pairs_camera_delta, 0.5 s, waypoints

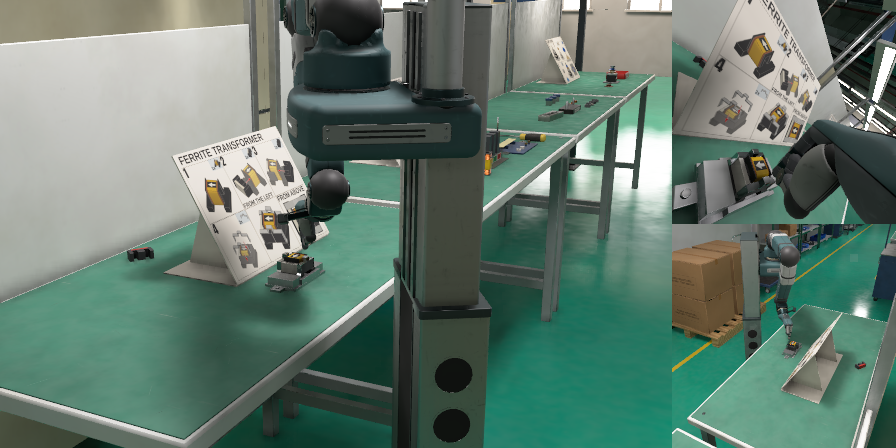R -62 43 1751, -4 82 57, -22 -57 79, 0, tips 21 44 80, 17 48 125, 6 44 74. Base. Camera 608, 0 -96 -28

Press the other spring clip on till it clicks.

position x=-6 y=-78 z=+8 rotation rx=-0.5 ry=+0.1 rz=+0.0 thumb thumb_x=+0 thumb_y=+0 thumb_z=+0 index index_x=+0 index_y=+0 index_z=+0 middle middle_x=+0 middle_y=+0 middle_z=+1 | base forward=+0 left=+0 turn_left=+0.0
